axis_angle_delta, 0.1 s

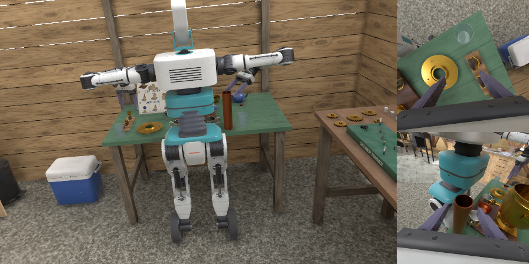R 189 -250 977, -42 75 -51, 87 49 0, 84. L 311 430 897, 0 0 -100, 36 93 0, 102. Base. Camera -1606 -91 1619, 89 3 -45, -1 -100 -10

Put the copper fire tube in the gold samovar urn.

right position: -1.0 1.9 -1.3; rotation: 0.98 0.21 -0.01 0.4
left position: 0.0 0.0 0.0; rotation: -0.85 -0.52 0.07 0.2
base: 0.0 0.0 0.0
